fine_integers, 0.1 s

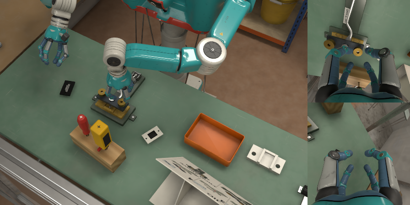R 530 -235 171, 71 6 -70, 14 -99 6, 42, tips 0 -28 123, 28 0 123, 0 28 123, -28 0 123. L 507 42 126, 1 0 -100, -85 52 0, 43, tips 0 29 123, 28 0 123, 0 -28 123, -28 0 123. Base. Camera 1050 482 1130, -47 -27 -84, -48 88 -2
53011,-23498,17087,28821,2490,12198,4239,0,-2801,12345,2776,0,12307,0,2778,12308,-2778,0,12307,50738,4210,12551,-15333,27345,23,4298,0,2850,12302,2786,0,12335,0,-2787,12335,-2786,0,12335,0,0,0

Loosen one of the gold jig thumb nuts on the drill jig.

53017,-23486,17091,28821,2495,12204,4269,0,-2852,12365,2811,0,12316,0,2812,12317,-2812,0,12317,50791,4183,12302,-15276,27382,28,4340,0,2901,12319,2820,0,12344,0,-2821,12344,-2821,0,12345,1,0,-2
